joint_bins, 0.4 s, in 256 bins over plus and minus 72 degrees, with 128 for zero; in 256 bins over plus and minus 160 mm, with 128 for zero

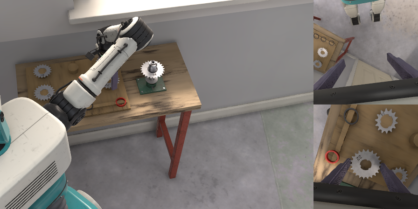R joints 18 117 -63 101 -64 47 -88, 227 -615 62, 0 0 -100, 94 -35 0, 91. L joints 141 3 -106 79 -38 91 -111, 371 -37 394, 0 0 -100, 0 100 0, 128. Torso joints 332. Camera -546 211 1403, 32 -51 -80, -79 -61 7

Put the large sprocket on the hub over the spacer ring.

142 144 127 125 141 148 99 157 128 128 128 128 128 128 128 255 128
